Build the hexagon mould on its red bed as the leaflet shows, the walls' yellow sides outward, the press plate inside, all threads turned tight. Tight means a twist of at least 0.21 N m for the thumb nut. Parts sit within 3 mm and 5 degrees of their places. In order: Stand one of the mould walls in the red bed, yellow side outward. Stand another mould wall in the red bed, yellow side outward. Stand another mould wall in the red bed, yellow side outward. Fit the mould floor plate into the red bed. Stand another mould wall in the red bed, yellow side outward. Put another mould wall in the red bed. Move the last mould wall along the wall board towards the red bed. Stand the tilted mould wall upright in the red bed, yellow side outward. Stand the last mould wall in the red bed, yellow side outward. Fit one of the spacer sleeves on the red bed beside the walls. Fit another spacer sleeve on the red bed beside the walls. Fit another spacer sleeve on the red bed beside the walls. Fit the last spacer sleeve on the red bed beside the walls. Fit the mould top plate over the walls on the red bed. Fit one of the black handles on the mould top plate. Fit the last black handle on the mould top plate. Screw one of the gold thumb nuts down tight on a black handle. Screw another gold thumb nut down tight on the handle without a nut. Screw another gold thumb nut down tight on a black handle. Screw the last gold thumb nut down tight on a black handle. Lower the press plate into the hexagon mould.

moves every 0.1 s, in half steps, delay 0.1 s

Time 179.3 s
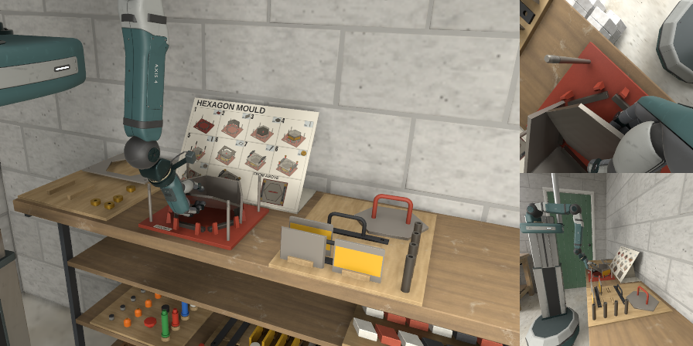C520 R462616518544526586499596472020t515533624i522568626m505568627e438487484

Rt500504500m500496498
Rt500504500
Rt500504500
Rt500504500m499497499
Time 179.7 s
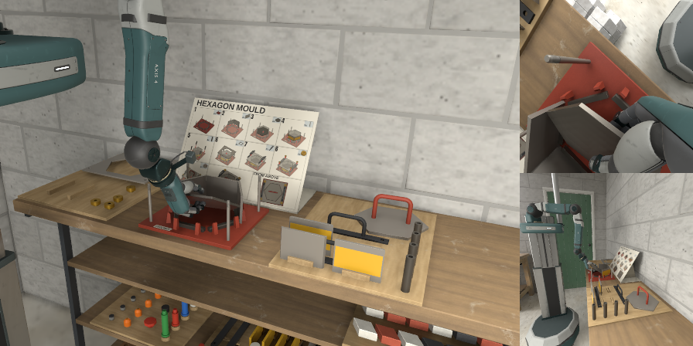C520 R462616518544526586499596472016t515538624i522569626m505569626e438487484

R498490503t500504500m499498499
R498480503t500504500
R499470504t500504498i499493498m500495498
R498466503t501515493i499483495m501489496
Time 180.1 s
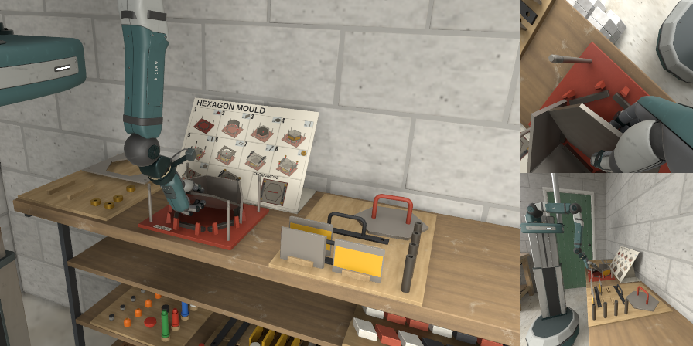C520 R462613518544526586499596472014t516543624i521571626m504572627e437484484

R497466500t503526485i499474491m501484494
R497468500t504529482i499472489m501484494
R500476500t504526484m500483494
R498482499t504525485i498472489
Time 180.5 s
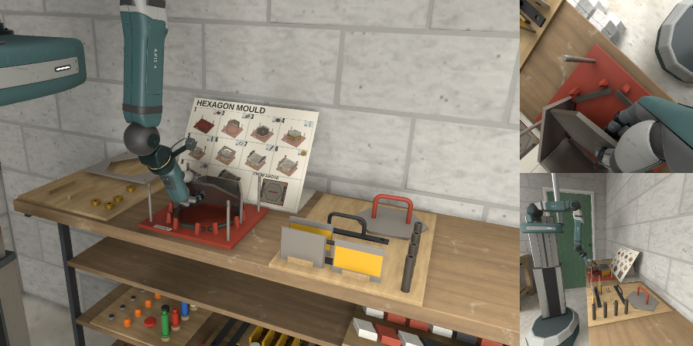C520 R462608519543526586499596472004t516549621i522567625m504569626e437479484

hold
hold
hold
R499504494
